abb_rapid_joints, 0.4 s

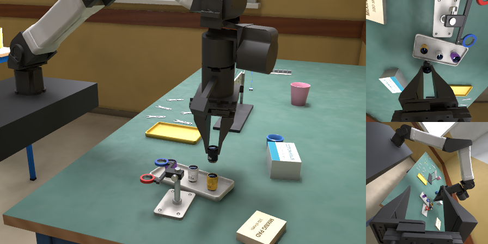R joints 12 1 152 -27 17 102, 279 -73 236, 2 99 -16, 72 10 69, 75. L joints 11 55 54 73 99 108, 538 189 76, -1 16 -99, -99 -10 -1, 19. Camera 682 -430 360, -29 89 -35, 95 32 2
T_ROB_R: MoveAbsJ [12.3,0.7,151.5,-27.3,16.5,101.8], vmax, fine, tool0;
T_ROB_R: g_MoveTo 75.0;
T_ROB_L: MoveAbsJ [11.4,55.5,53.8,73.2,99.2,107.6], vmax, fine, tool0;
T_ROB_L: g_MoveTo 18.9;

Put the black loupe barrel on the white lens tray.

T_ROB_L: MoveAbsJ [11.4,55.8,54.2,72.9,99.2,107.7], vmax, fine, tool0;
T_ROB_L: g_MoveTo 16.5;
